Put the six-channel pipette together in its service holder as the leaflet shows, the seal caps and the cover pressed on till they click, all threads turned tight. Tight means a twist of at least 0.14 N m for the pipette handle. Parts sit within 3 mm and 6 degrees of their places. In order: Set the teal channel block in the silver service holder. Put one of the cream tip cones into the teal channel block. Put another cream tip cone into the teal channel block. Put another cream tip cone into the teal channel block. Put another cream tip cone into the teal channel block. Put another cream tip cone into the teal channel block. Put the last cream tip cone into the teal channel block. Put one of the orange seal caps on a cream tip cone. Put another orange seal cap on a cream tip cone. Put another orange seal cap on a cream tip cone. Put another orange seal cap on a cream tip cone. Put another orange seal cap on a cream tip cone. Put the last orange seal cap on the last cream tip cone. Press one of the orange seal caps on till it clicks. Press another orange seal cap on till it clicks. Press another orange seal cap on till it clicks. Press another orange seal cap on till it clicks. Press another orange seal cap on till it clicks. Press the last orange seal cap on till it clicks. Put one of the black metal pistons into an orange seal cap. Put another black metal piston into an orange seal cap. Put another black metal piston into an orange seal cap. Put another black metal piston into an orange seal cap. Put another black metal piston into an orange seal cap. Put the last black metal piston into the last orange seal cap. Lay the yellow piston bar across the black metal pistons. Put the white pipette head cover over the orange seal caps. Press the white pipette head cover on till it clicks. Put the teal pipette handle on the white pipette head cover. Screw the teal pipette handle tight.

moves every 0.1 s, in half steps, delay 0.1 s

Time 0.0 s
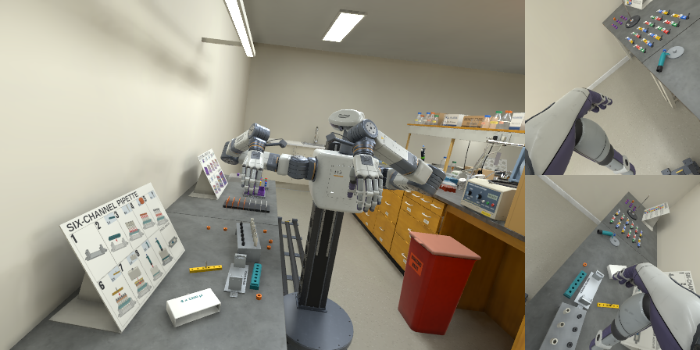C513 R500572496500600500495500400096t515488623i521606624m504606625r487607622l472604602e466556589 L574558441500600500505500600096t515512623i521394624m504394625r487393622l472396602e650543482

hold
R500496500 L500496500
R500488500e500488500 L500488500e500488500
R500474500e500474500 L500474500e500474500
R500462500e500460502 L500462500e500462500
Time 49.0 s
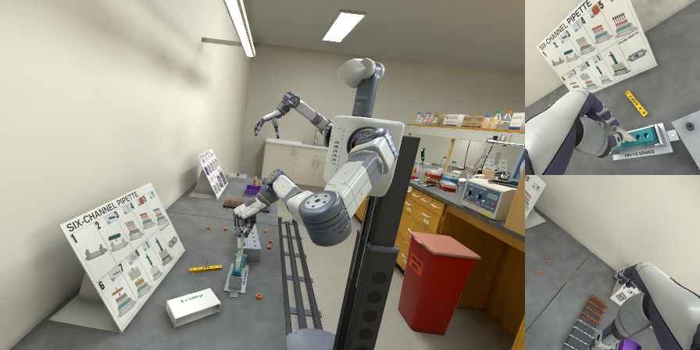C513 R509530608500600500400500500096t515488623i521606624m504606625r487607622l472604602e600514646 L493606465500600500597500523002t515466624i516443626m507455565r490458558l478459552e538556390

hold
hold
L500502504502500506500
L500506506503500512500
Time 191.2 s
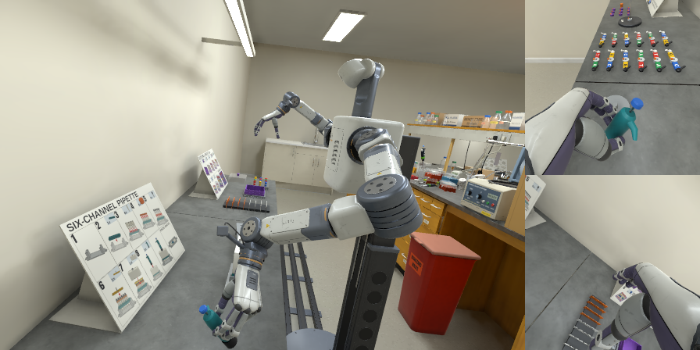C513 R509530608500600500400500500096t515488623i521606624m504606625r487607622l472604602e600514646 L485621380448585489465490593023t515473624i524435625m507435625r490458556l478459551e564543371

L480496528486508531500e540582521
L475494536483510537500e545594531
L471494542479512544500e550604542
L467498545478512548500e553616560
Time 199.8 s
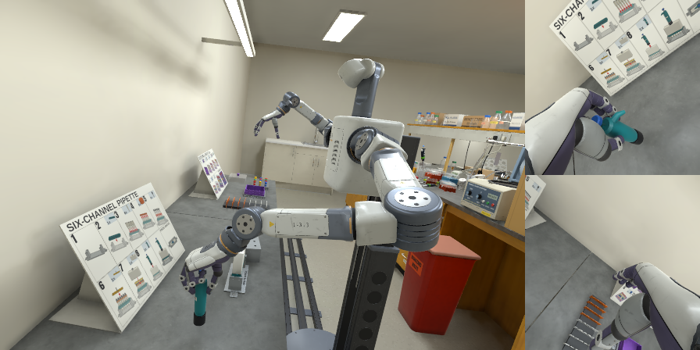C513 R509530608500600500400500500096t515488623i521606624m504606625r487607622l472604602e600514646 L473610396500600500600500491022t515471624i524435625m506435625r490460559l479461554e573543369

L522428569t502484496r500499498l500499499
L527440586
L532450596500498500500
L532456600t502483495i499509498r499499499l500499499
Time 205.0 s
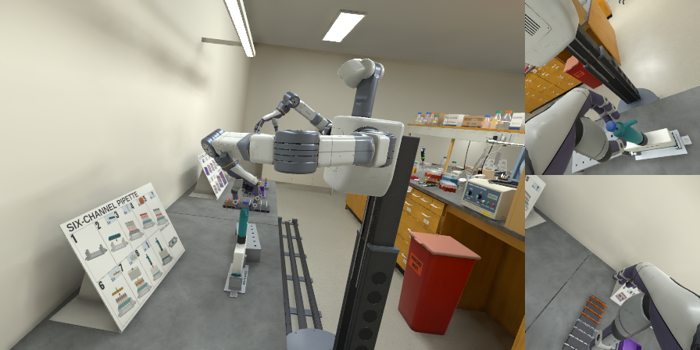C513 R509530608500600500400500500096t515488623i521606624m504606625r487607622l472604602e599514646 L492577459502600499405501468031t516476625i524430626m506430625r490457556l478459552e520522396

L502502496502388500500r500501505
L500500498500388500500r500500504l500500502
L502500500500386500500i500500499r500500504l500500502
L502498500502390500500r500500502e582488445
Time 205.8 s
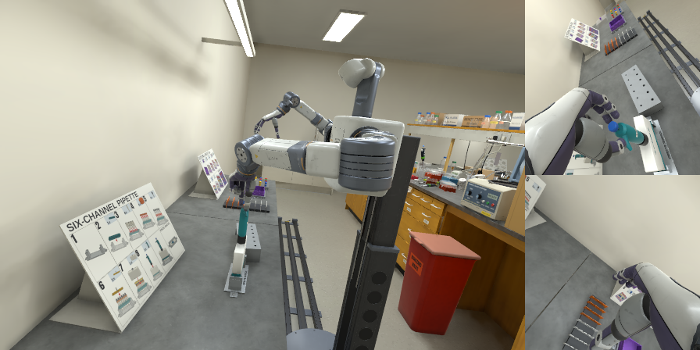C513 R509530608500600500400500500096t515488623i521606624m504606625r487607622l472604602e599514646 L492577459501600502528501404033t516477625i524429625m506429625r490460565l478461559e549520373

L502502502500418500500
Re500500500 L500500502500416500500l501500500e504518500
L500500502500414500500e488538505
Re502498500 L500508500500408500500e467552519
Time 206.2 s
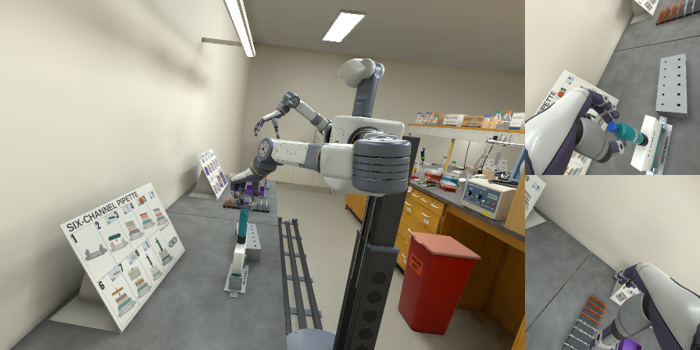C513 R509530608500600500400500500096t515488623i521606624m504606625r487607622l472604602e599514646 L493577459500600502576501435033t516477625i524429625m506429625r490460566l478461560e554521371

L498520500500400502500t499498500m500501500
L496536500500420502500t499495500i500504500m500505500
L498552502500458502500t500495500
L500548500t500495500i500504500m500505500
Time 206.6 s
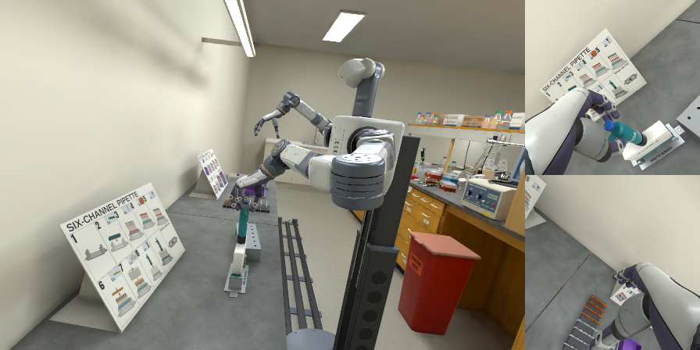C513 R509530608500600500400500500096t515488623i521606624m504606625r487607622l472604602e600514646 L493580459498600502600502491029t515475625i524430625m506431625r490460566l479461560e545531376

L502528498t500500499i500504500m500502500
L500510498m501500500
Lt500496499i499500500m500502499
Lt501489498i499502499m500504498r500500498l500499498
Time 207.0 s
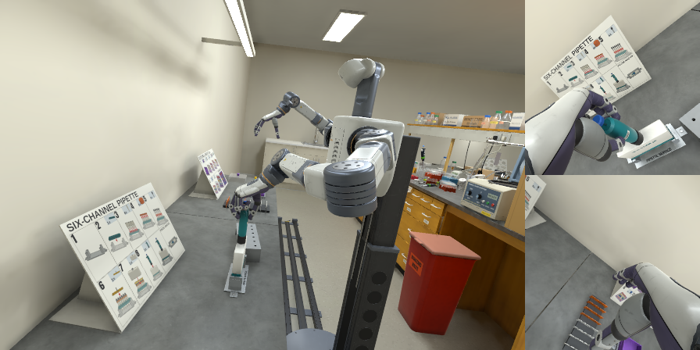C513 R509530608500600500400500500096t515488623i521606624m504606625r487607622l472604602e600514646 L493586459497600502600503496025t515474624i524434625m506434625r490460566l479461560e544534377

Lt501486497i499504499m499506498r500500497l501500497
Lt501487497i499505499m500506498r500500497l501500497
L500500500500510500500t501485496i499507498m500508497r500500497l501500497
L500502500500550498500r500500497
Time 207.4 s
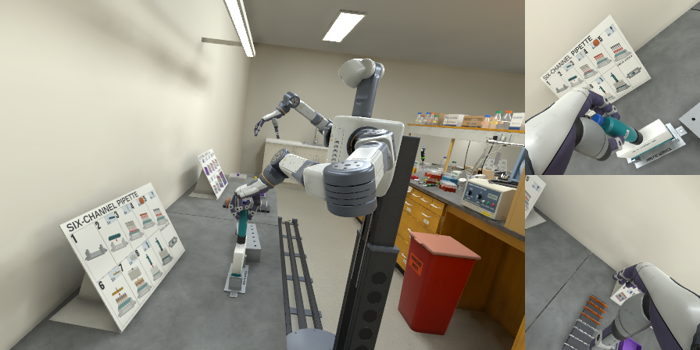C513 R509530608500600500400500500096t515488623i521606624m504606625r487607622l472604602e600514646 L493587459498600502600502496022t515471624i524434625m506434625r490460564l479461557e544534377

L500502500500586498500r500500497l500500498e553460466
L500502498500596500500t501484496r500500497l500500498
L500502498502588500500i499507498l500500498
L498502498502582500500r500499497l500499498
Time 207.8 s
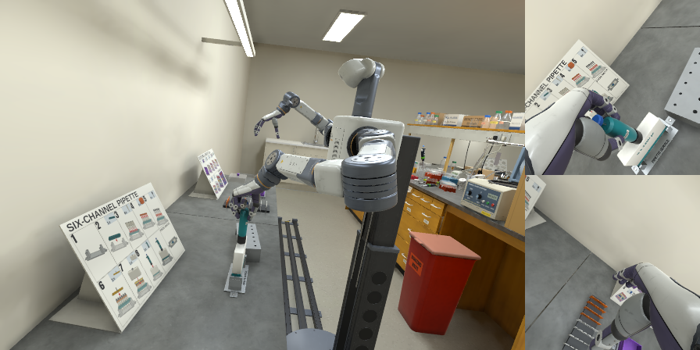C513 R509530608500600500400500500096t515488623i521606624m504606625r487607622l472604602e600514646 L493587459500600501583501445022t515471624i524434625m506435625r490460560l479461554e553527372

L496502498500578500500
L496502500500578500500t501484495l500499499
L498502500500580500500r499499499l500499499
L500502500502586500500
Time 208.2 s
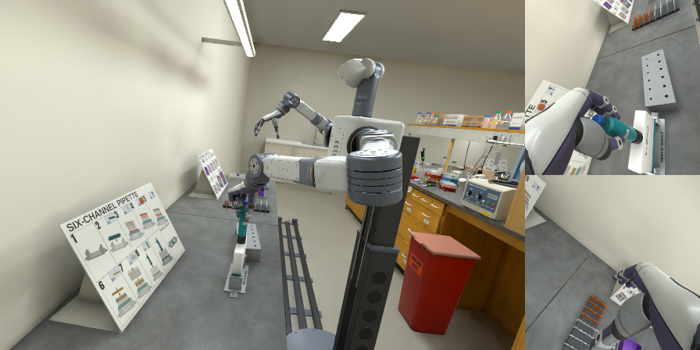C513 R509530608500600500400500500096t515488623i521606624m504606625r487607622l472604602e600514646 L492587459501600502549501413022t515471624i524434625m506435625r491459557l479460552e552526372

L500502500502594500500e448510528
L498502500500604500500i499508498m500508497r500499499l500499499
L498502502500612500500
L498502502500614500500e415512565
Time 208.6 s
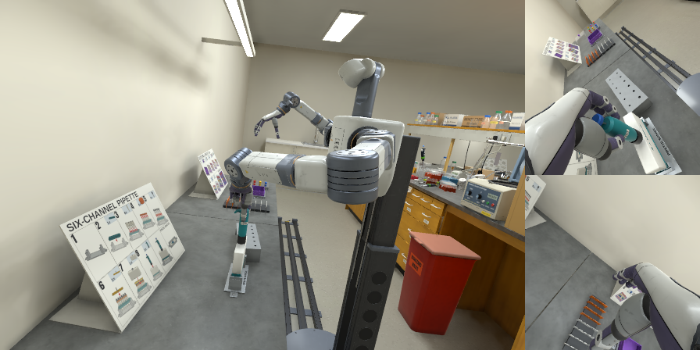C513 R509530608500600500400500500096t515488623i521606624m504606625r487607622l472604602e600514646 L492587459502600501487502401021t516471624i524434625m506435625r490458556l478459551e542528378

L500502502500616500500
L500502500500616500500e418492577
L500502500498616500500
L500502500498618500500e436486575
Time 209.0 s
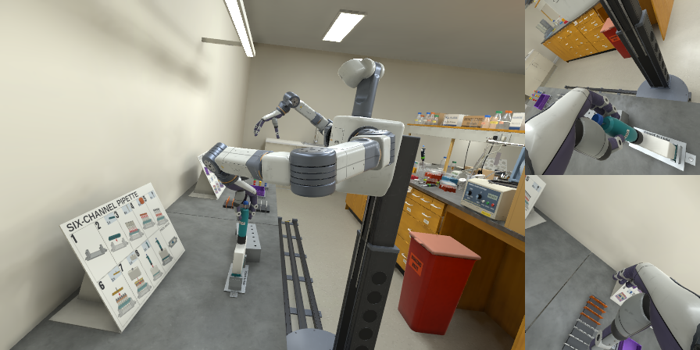C513 R509530608500600500400500500096t515488623i521606624m504606625r487607622l472604602e599514646 L492587459502600501420502440021t516471624i524434625m506435625r490458556l478458551e525530391

L500502502498614500500t499487497i499507499m500507498r500499500e445474571
L500500500498580500500t500495499i500503499m500503499e462464551
Re500500500 L500496498498536500500t500501500i500499500m500499500r500501500e484468521
L500482498500502500500t500502500i500497500m500497500r500501500e496466502
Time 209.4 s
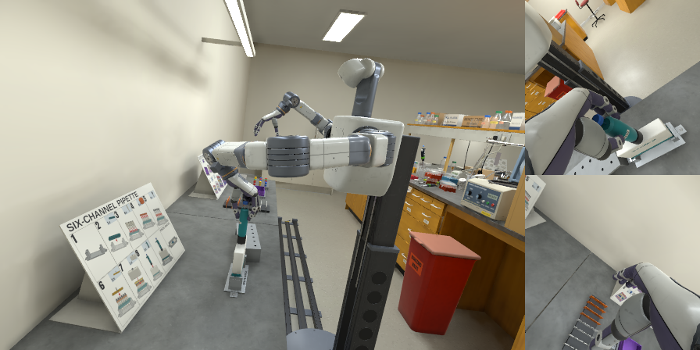C513 R509530608500600500400500500096t515488623i521606624m504606625r487607622l472604602e600513646 L492587459502600498401502512023t516472624i524434625m506434625r490457556l478458551e514523405

L500464498500486500500t500503500i500496500m500496500e503466492
L500452498500448500500e519476466
L500454498500408500500t500503500i500499500r500500501l500501501e542482443
L500468498500386500500r500501502l501503503e556500425
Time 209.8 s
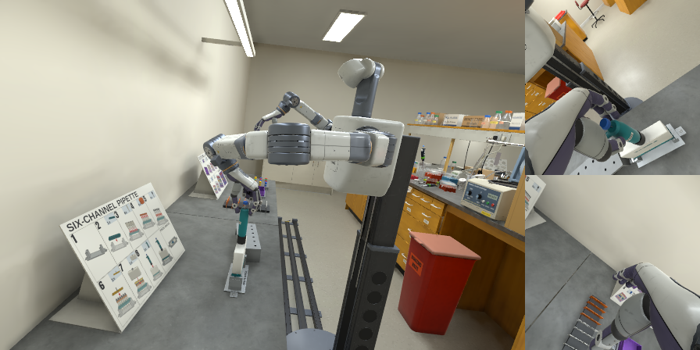C513 R509530608500600500400500500096t515488623i521606624m504606625r487607622l472604602e599514646 L492581459502600498400502498029t516475624i524430625m506430625r490458556l478458550e515519402

L500484498500386500500r500501506l500501504e566508422
L502498498502386500500m500499500l500501503e574510422
L500500498502388500500l501501505
L502502500502388500500r500500502l501501504
